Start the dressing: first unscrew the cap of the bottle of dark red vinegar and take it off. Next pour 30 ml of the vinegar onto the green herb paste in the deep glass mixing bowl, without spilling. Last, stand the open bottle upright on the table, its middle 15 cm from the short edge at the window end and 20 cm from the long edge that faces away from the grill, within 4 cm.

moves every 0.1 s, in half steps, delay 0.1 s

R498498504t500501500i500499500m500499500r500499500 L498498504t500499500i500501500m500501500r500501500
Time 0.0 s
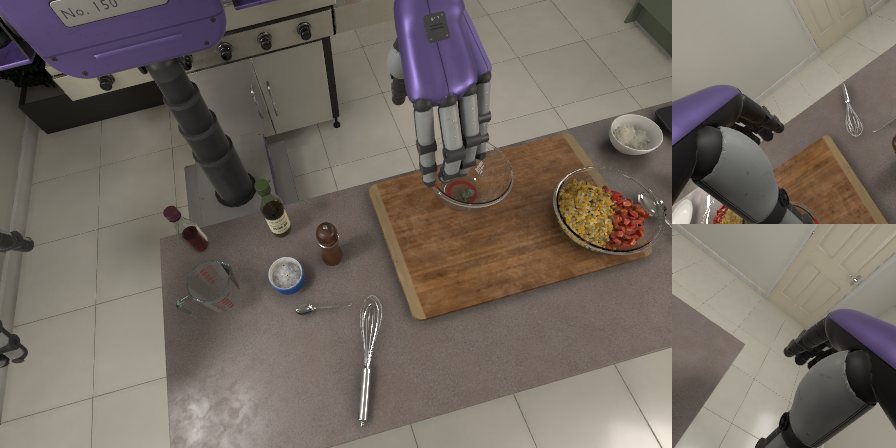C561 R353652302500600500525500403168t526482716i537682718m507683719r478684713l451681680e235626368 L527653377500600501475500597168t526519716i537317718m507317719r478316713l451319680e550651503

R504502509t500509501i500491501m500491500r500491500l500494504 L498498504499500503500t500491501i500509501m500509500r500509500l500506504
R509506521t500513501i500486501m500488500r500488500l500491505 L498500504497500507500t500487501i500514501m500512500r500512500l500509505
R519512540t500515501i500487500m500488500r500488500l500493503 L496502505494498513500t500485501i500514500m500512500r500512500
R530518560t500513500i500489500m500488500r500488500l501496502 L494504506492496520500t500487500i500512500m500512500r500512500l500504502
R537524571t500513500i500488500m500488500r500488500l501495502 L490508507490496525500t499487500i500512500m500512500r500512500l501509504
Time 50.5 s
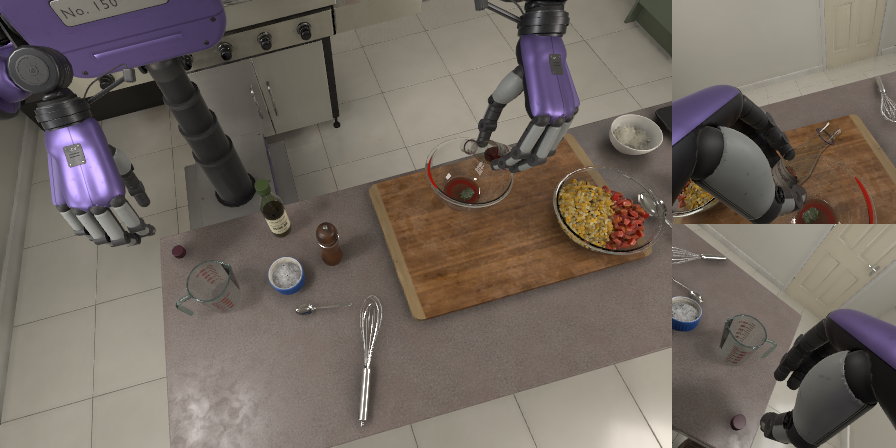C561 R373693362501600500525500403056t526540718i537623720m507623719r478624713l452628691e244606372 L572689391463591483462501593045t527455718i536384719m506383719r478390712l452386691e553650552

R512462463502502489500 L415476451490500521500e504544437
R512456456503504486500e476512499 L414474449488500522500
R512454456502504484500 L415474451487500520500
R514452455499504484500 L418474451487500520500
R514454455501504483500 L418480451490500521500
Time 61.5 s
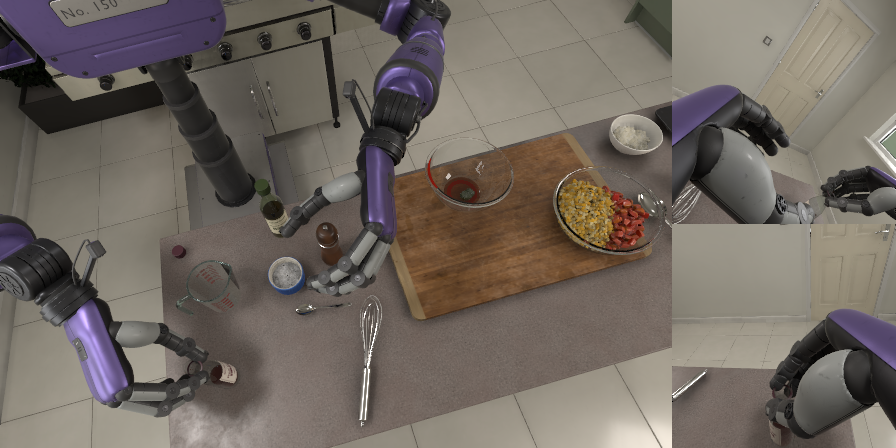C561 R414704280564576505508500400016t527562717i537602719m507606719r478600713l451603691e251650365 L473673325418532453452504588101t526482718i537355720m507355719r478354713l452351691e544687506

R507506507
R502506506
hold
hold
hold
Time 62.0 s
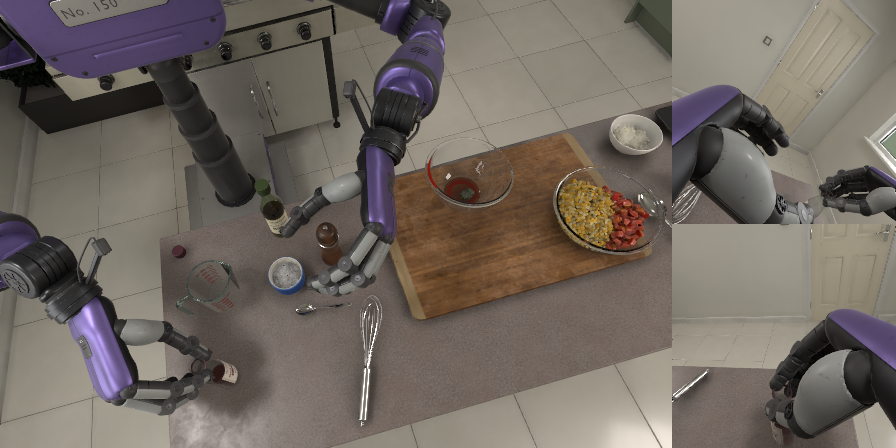C561 R416705280564577505508499400016t527562717i537601719m507606719r478600713l451603691e253649364 L473673325418532453452504588101t526482718i537355720m507355719r478354713l452351691e544687506

hold
hold
hold
L498500501
hold
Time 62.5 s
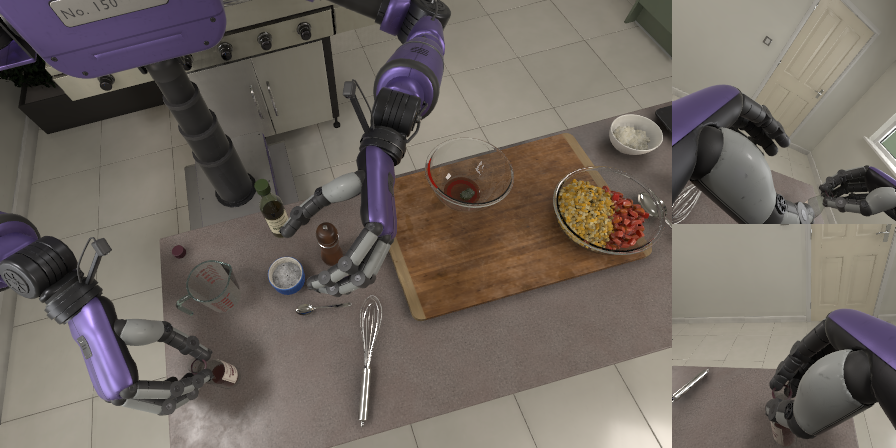C561 R416705280564577505508499400016t527562717i537601719m507606719r478600713l451603691e253649364 L473673325418532453452504588101t526482718i537355720m507355719r478354713l452351691e544687506

hold
hold
Rt500515496i499491497m500492497
Rt500505499i500497499m500497499
Rt500499500i500501500m500501500r500501500l500501500
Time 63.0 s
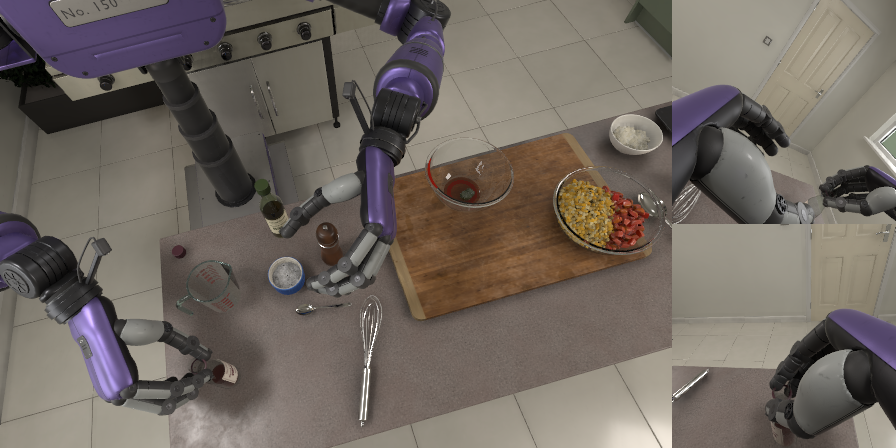C561 R416705280564577505508499400016t527561717i537601719m507606719r478600713l451603691e253649364 L473673325418532453452504588101t526482718i537355720m507355719r478354713l452351691e544688505

Rt500498500i500502500m500503500r500503500l500503500
Rt500497500i500503500m500504500r500504500l500504500
Rt500497500i500504500m500504500r500505500l500505500
Rt499487500i500515500m500512500r500517500l501513500
Rt499480500i499518500m500517500r501515499l500515501
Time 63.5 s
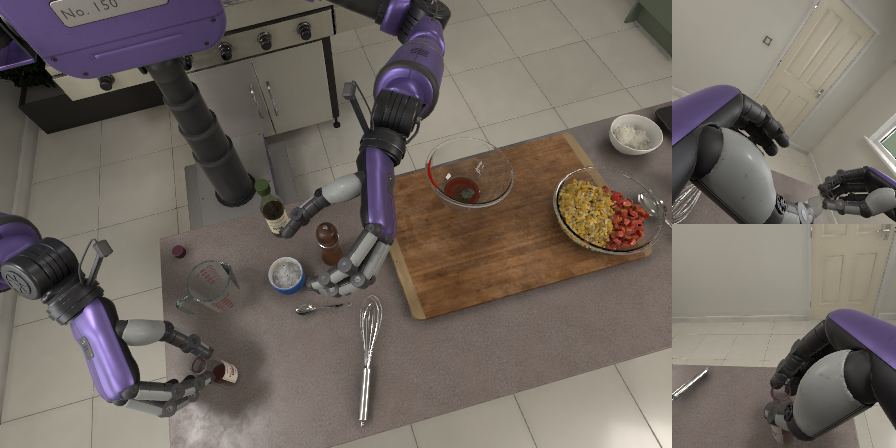C561 R416706281564577505508500400026t527557717i537606719m507611719r478605713l452608691e253650364 L473673325418532454452504588101t526482718i537355720m507355719r478354713l452351691e544688505

Rt499479500i499520500m500518500r500521500l499523500
Rt500486500i500514500r500515500l500517500
Rr499511500l500511499
Ri500503500
hold
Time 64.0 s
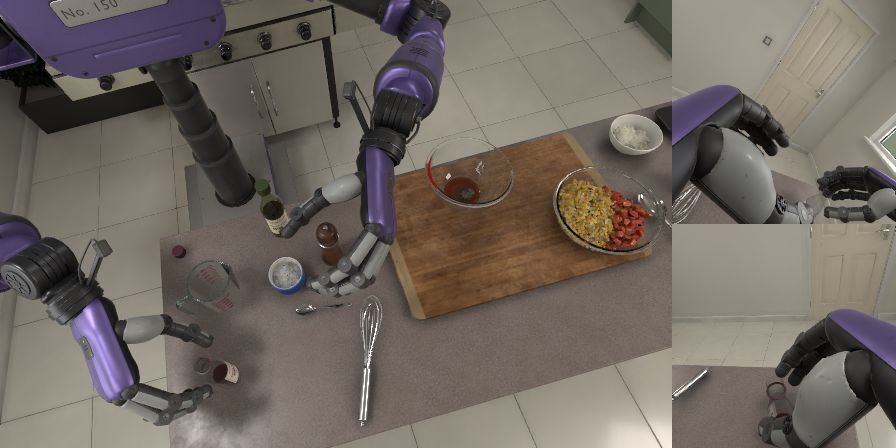C561 R416706281564577505508500400072t526533717i537631719m507631719r478631713l452635691e253650364 L473673325418532453452504588101t526482718i537355720m507355719r478354713l452351691e544688505

hold
hold
hold
hold
hold
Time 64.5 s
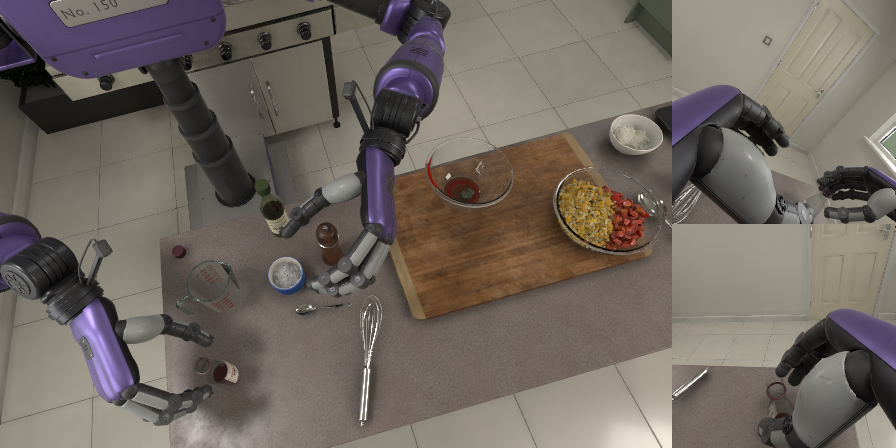C561 R416706281564577505508500400072t527532717i537631719m507631719r478632713l451635691e253650364 L473673325418532453452504588101t526482718i537355720m507355719r478354713l452351691e544688505

hold
R492490503e519504500
R485482503e512496500
R472466502
R463456503
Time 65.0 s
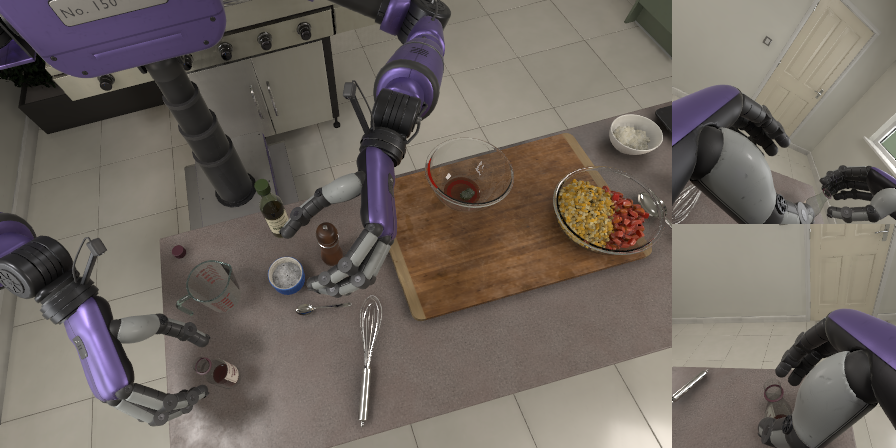C561 R414703280564576505508500400072t527532717i537631719m507631719r478632713l451635691e251648365 L473673325417532454452504588101t526482718i537355720m507355719r478354713l452351691e544687506

R458444499
R457436500
R457424500
R458418501
R458418499
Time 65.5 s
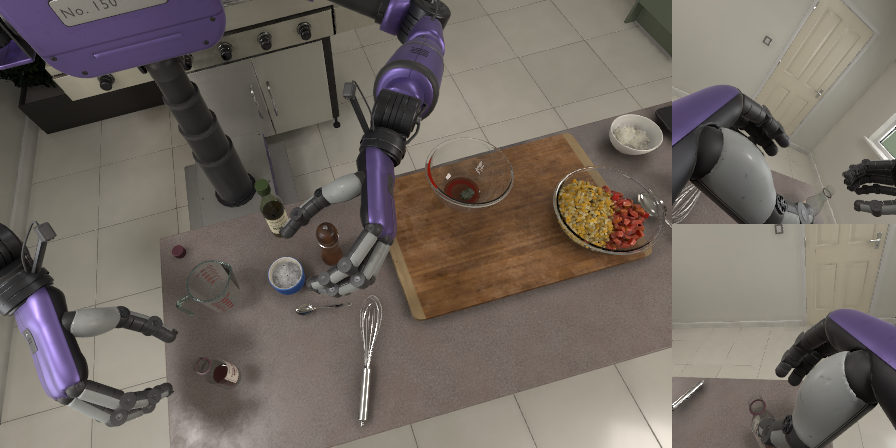C561 R403686280565576504507499400072t527532717i537631719m507631719r478632713l451635691e241641366 L473673325417532454452504588101t526482718i537355720m507355719r478354713l452351691e544687505

R462422501
R471440503
R482462502
R492482503
hold
